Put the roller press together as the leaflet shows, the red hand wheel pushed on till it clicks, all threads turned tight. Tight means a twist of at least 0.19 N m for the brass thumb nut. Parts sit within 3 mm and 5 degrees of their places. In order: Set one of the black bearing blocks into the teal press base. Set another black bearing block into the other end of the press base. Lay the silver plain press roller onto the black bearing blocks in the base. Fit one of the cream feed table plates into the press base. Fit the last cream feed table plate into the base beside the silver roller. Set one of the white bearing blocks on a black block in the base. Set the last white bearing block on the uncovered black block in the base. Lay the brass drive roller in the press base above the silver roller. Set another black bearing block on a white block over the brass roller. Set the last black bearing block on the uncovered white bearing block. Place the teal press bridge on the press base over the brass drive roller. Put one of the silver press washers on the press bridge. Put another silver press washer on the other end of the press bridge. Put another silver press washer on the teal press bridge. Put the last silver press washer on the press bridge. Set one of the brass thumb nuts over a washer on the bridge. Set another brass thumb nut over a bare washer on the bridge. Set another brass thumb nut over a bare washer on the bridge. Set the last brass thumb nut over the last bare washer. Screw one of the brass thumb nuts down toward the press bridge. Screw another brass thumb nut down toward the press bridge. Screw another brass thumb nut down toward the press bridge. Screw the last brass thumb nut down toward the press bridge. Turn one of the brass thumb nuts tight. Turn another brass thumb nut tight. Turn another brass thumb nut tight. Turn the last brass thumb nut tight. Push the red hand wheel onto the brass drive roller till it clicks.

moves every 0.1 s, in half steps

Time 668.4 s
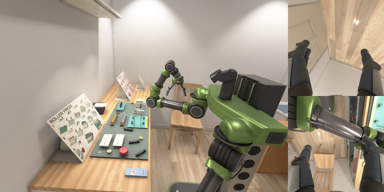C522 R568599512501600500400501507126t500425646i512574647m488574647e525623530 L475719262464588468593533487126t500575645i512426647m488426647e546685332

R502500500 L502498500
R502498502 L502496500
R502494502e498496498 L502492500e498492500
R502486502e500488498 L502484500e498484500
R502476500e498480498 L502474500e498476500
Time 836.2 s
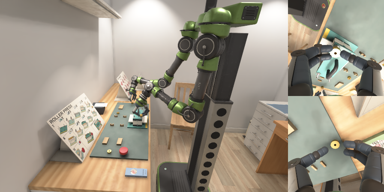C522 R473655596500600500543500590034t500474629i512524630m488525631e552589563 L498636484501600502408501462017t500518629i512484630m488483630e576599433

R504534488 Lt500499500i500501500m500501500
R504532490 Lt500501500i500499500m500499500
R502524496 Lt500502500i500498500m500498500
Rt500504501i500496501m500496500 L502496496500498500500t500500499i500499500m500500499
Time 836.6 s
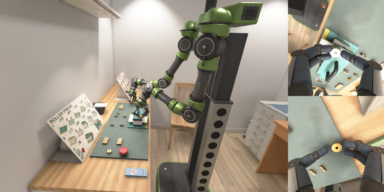C522 R474661595500600500543500590034t500474629i512524630m488525631e552589563 L498638484501600502408501462019t500519629i512484630m488482631e577599433

R502504498m500495500 L496480488500484500500t500501500i500498500m500499500
R502502498t500505500i500495500m500495500 L487466476502464502500t500506500i500493500m500494500
Rt500505500i500495500m500495500 L475468457508434510500i500492500m500492500
Rt500505500i500495500m500495500 L464482439515408518500
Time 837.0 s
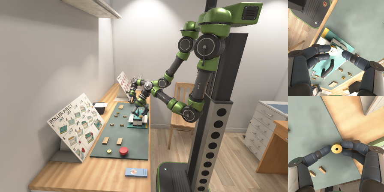C522 R474662595500600500543500590024t500479630i512520631m488520631e552589563 L496635482499600503415501448029t500523629i512478630m488477631e575599434

Rt500505500i500495500m500495500 L458500427521388521500m500497500
R502494494t500505500i500495500m500495500 L456512423525380523500t500501500
R505476480t500501499i500499499m500499499 L454520421529376523500m500501500
R511458458t500503497i500498498m500498498 L454524419531376523500
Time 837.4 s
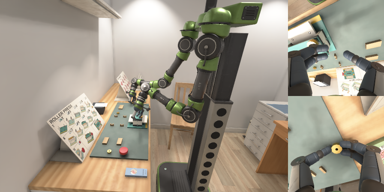C522 R474661594500600500543500590018t500482631i512517632m488517632e552590562 L489636471483598511460503408034t500526629i512475630m488474630e575599433

R518448423t500506496i500497497m500496497 L452524419535378523500
R525446391i500496498 L452526417539378523500
R530448371 L452526417543380521500
R532448361500502500500 L452526417547380519500
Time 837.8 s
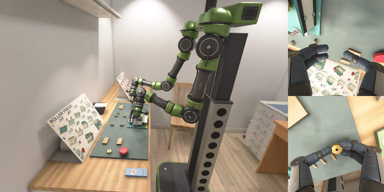C522 R476653581500600501543499590017t500483629i512517630m488517631e560594554 L480640459464592513523522405034t500526629i512475630m488475630e574599432

R532448359 L452526419549380517500
R532448359 L452528419550382513500
R532450359498502500500 L450528419552382506500
R532450359 L448526418554382500500
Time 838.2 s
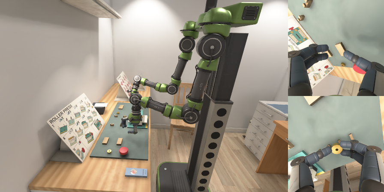C522 R480646562500600501544499590017t500483629i512517630m488517631e570598545 L473644448451586510565544439034t500526629i512475630m488475630e572599431

R532450359498502500500 L448526418556382494500
R532450359498502500500 L448526418554382486500
R532450359 L448526420551384480500
R532454361498502500500 L446524422549384473500
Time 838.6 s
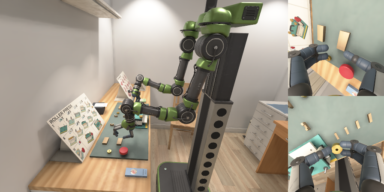C522 R485638537500600501545499589017t500483629i512517630m488517631e577599541 L463649434450587502586549512034t500526629i512475630m488475630e562597429

R530464377 L446522422547384469500
R525474397498502500500 L448522426543386465500
R518486431 L458516439531406463500
L471510455521430459500
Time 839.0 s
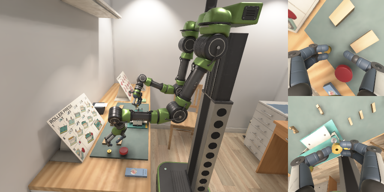C522 R489633520500600501546499589017t500483629i512517630m488517631e581599539 L455653422467594498567525570034t500526629i512475630m488475630e547593424

R506496486 L479506469515450458500
L481504475511460456500
L483504480509464460500
L487502482505468466500
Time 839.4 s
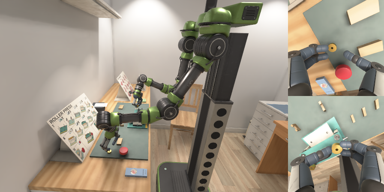C522 R490633518500600501546499589017t500483629i512517630m488517631e581599539 L452654417490600499551506586034t500526629i512475630m488475630e533585420

L492500488503478478500
L498498492
hold
hold
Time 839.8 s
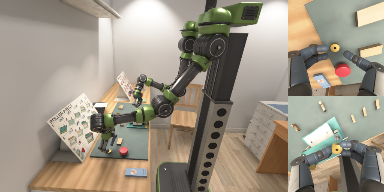C522 R489633518500600501546500589017t500483629i512517630m488517631e581599539 L451655416500600500542500591034t500526629i512475630m488475630e527581418

hold
hold
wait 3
R502500502 L502498504
hold
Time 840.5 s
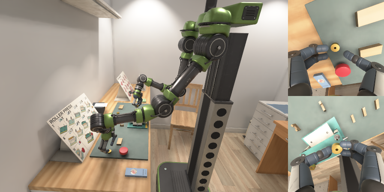C522 R489633518500600501546500589017t500483629i512517630m488517631e581599539 L451655416500600500542500591034t500526629i512475630m488475630e527581418

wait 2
R502498502
hold
Rt500504499i500495498m500495498
hold
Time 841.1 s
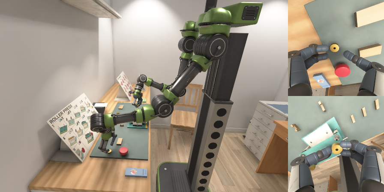C522 R489633518500600501546500589017t500483629i512517630m488517631e581599539 L451655416500600500542500591034t500526629i512475630m488475630e527581418

R496502504502500498500
R490504508
R486508512504500498500
R486508512504502498500
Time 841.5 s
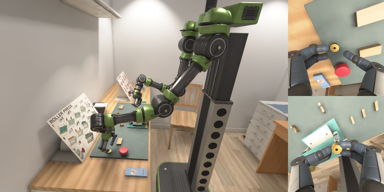C522 R489633519501600501546498589018t500482630i512516630m488517631e579599539 L451655416500600500542500591034t500526629i512475630m488475630e527581418

R490508508
R496508506
R498506502500500500500
R500508502
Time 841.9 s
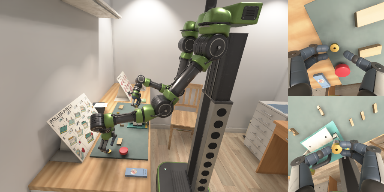C522 R487635520502600503547497588018t500482630i512516630m488517631e578599539 L451655416500600500542500591034t500526629i512475630m488475630e527581418

R502508500
R502510502
hold
hold
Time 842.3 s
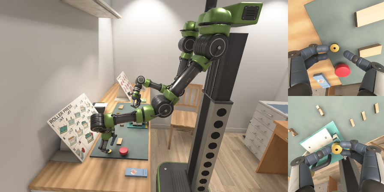C522 R487637520502600503547497588018t500482630i512516630m488517631e578599539 L451655416500600500542500591034t500526629i512475630m488475630e527581418

hold
hold
R502508500 L502512498
R502516500t500504498i500497499m500496498 L502524496
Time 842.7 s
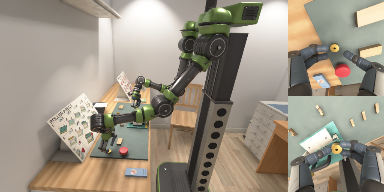C522 R487637520502600503547497588018t500482630i512516630m488517631e578599539 L451655416500600500542500591034t500526629i512475630m488475630e527581418

Rt500501499i500499499m500499499 L502534496
Rt500499500i500501500m500501500 L504534498
Rt500498500i500502500m500502500 L504524500
R502496500500498502500t500497500i500504500m500504500 Lt500496500i500504500m500504500
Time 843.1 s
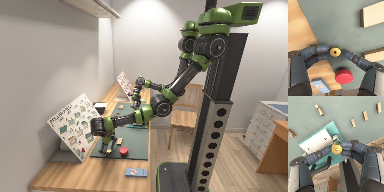C522 R487639520502600503547497588021t500480630i512518631m488518631e579599539 L451660415500600500543500591034t500526629i512475630m488475630e525580417

R502482502497492518500t500496500i500504500m500504500 L502504500500500502500t500495500m500505500
R498466506495482534500 L502502502i500504500
R488460512497454544500t500495500i500505500m500505500 Lt500495500i500504500m500505500
R474462517505426546500 Lt500495500i500504500m500505500
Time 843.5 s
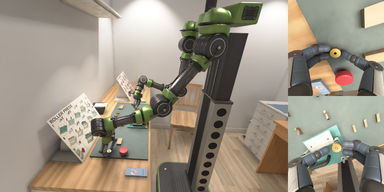C522 R485634521485599500534505594030t500476630i512522631m488523631e583599539 L451661415500600500542500591022t500520629i512480630m488481630e525580417

R465474519515404544500 Lt500495500i500504500m500505500
R457484521523394539500 L502496504t500495500i500504500m500505500
R455492521531390539500i500501500 L508480516500498500500t500501500i500504500m500499500
R455496521537390537500 L521460537500496500500t500499499i500501500m500501499
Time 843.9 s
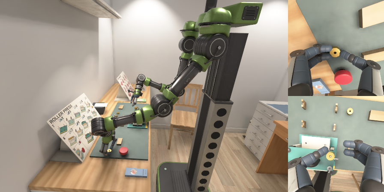C522 R478632524464593498478494597034t500474630i512525631m488525631e579599540 L451660417500600500542500591018t500518630i512483631m488483631e525580417

R457498521545392537500 L540448569500492500500t500497498i500501499m500503498
R457500521549396537500 L557444596500488500500t500495497
R457506521555398534500 L567446614500486500500t500495498i500502499
R455510521561400532500 L570448624500484500500t500495498i500503499m500504499
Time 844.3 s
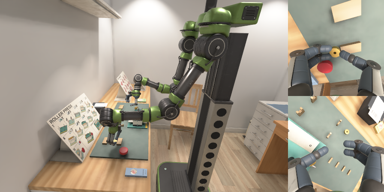C522 R470632528448585497435462566034t500474630i512525631m488525631e573598540 L459652431499600500536501593016t500516629i512482630m488483631e537588423

R453518519565402528500 L572450626502484500500i500504498m500505498
R453522519569402520500 L572452626502484498500
R453530519570404508500 L572452626502484498500
R451536519572404498500 L572450628502484500500
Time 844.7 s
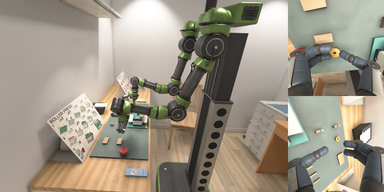C522 R462636531441580497420441508034t500474630i512525631m488525631e567597539 L470644451500600500528501596016t500516629i512483630m488483631e550594430

R451544519570402486500 L572450628502484500500
R451548519569402478500 L572450626502484500500
R451548519565400472500 L570450626502484500500
R451550521561400468500 L570452624502484500500
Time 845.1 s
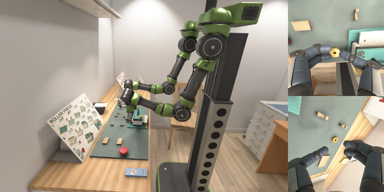C522 R454644534451587498427458446034t500474630i512525631m488525631e556594536 L480636470499600500520501598016t500516629i512483630m488483631e560597434

R451548521553398464500 L563460612502486500500
R453548519545400459500 L555470594502488498500
R456542517532408447500 L538480563
R462534515522422437500 L521490533t500498499i500503498m500504498
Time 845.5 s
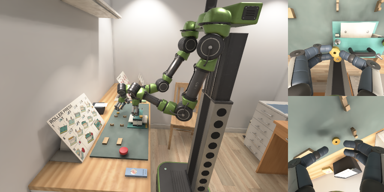C522 R447652537475597499460488409034t500474630i512525631m488525631e542588534 L488632484500600500514500599016t500516629i512483630m488483631e564597436

R470522511514440442500
R480514509509458456500
R492506504503474474500
hold
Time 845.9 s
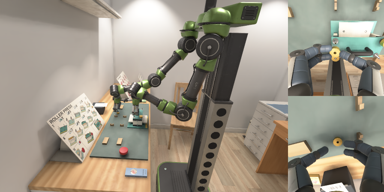C522 R444655539498600500480500402034t500474630i512525631m488525631e525576532 L488632485500600500513500599016t500516629i512483630m488483631e564597436

hold
hold
R502498500500500500500
hold
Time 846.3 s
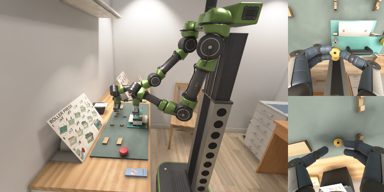C522 R444655539500600500482500402034t500474630i512525631m488525631e524575532 L489632485500600500513500599016t500516629i512483630m488483631e564597436

hold
hold
hold
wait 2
L496502502498500500500
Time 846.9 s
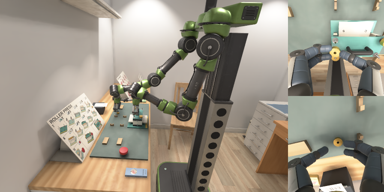C522 R444655539500600500482500402034t500474630i512525631m488525631e524575532 L489632485500600500513500599016t500516629i512483630m488483631e564597436

L488506502496500500500
L482508503494500500500
L480508503494500500500
L486508500
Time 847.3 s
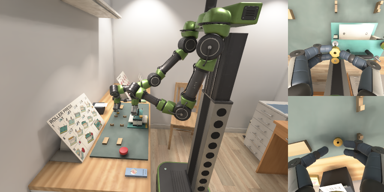C522 R444655539500600500482500402034t500474630i512525631m488525631e524575532 L487633485500600498513502599016t500516629i512483630m488483631e562597437

L492506500
L498508500
L502508500
L502510500
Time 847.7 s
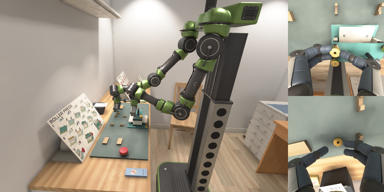C522 R444655539500600500482500402034t500474630i512525631m488525631e524575532 L485634486500600497513503599016t500516629i512483630m488483631e561597438

L502510498
hold
Lm500504498
Lt500497500
